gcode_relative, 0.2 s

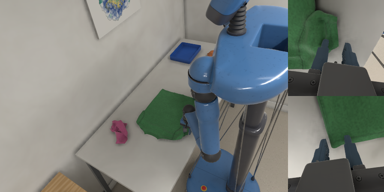R 319 -264 834, 7 0 -100, 100 1 7, 33. L 250 61 834, 7 0 -100, -100 -1 -7, 29. Base. Camera -175 901 2086, 49 -55 -68, -83 -54 -16

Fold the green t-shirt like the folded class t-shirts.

T1 G91 G1 X0.9 Y0.5 Z-14.8
T2 G91 G1 X-0.5 Y-0.5 Z-14.8
